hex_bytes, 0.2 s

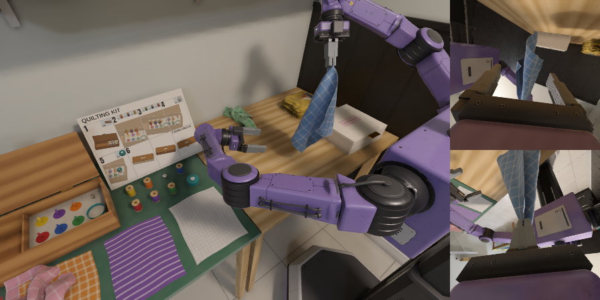R 346 288 743, 2 82 -57, 100 0 4, 2. L 125 557 672, 98 18 8, -8 0 100, 94. Base. Camera 717, -1 67 74, 100 2 0

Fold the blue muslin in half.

800800800800800800F80800800800800800800000800800800
